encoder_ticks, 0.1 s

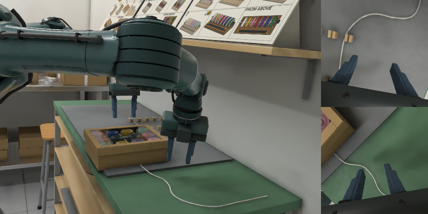R joints 96 47 -108 96 -81 62 -13, 504 -186 71, 9 25 -96, 86 -51 -5, 39. L joints 101 47 -116 87 -73 67 -55, 513 248 70, 0 -17 -99, -100 0 0, 65. Torso joints 390. Base. Camera 106 -809 369, 46 86 -22, 89 -45 9
3142,2581,817,3140,1131,2749,1897,39,3199,2578,729,3041,1219,2814,1418,65,390,0,0,2048

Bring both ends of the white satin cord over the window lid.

3139,2561,813,3066,1133,2764,1950,44,3184,2562,728,2934,1212,2851,1339,62,391,0,0,2048
